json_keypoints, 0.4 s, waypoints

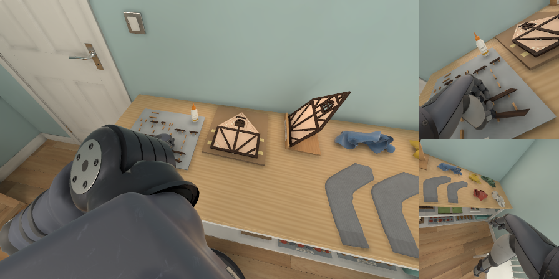R 324 -487 409, 0 0 -100, 100 0 0, 96, tips 15 -12 123, 21 106 124, 4 106 125, -13 107 122, -28 104 102. L 218 544 12, 17 -11 -98, -73 -68 -5, 0, tips 17 -36 106, 18 -57 108, 6 -43 74, -10 -40 66, -22 -39 60. Base. Head 55 50. Camera 94 63 653, 37 52 -77, 82 -58 0
{"right": {"points": [324.3, -486.9, 529.1, 266.3, -486.9, 409.1, 382.3, -486.9, 409.1], "thumb": [14.9, -12.0, 123.1], "index": [21.1, 105.6, 124.2], "middle": [3.9, 106.3, 125.3], "ring": [-12.6, 106.7, 121.6], "little": [-28.2, 104.4, 102.2]}, "left": {"points": [198.0, 557.0, 129.4, 210.9, 537.6, 11.2, 225.5, 551.2, 12.3], "thumb": [17.3, -36.2, 106.1], "index": [18.5, -56.8, 107.8], "middle": [6.3, -43.1, 73.7], "ring": [-10.1, -40.1, 65.9], "little": [-21.7, -39.2, 59.6]}, "base": [0.0, 0.0, 0.000], "head": [0.956, 0.874]}

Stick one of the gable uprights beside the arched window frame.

{"right": {"points": [324.5, -487.1, 529.0, 266.4, -487.2, 409.0, 382.4, -487.1, 409.0]}, "left": {"points": [197.6, 557.6, 129.2, 210.9, 537.5, 11.3, 225.4, 551.2, 12.3], "thumb": [17.7, -35.0, 105.4], "index": [18.2, -54.4, 107.6], "middle": [6.3, -43.1, 71.7], "ring": [-10.1, -40.1, 63.4], "little": [-20.7, -39.2, 57.6]}, "head": [0.939, 0.871]}
